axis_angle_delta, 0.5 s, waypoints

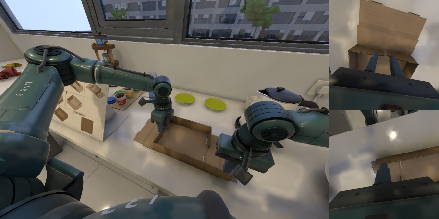R 321 -101 83, 2 0 -100, 7 100 0, 0. L 432 158 56, 0 1 -100, 100 -7 0, 33. Base. Head 20 38. Camera 108 29 438, 74 27 -62, 35 -94 0

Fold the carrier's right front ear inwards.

right position: 1.9 0.0 -4.8; rotation: -0.18 0.98 0.02 0.6
left position: 0.0 0.0 -1.4; rotation: -0.63 -0.55 0.55 0.2; gripper: 3.6
base: 0.0 0.0 0.0
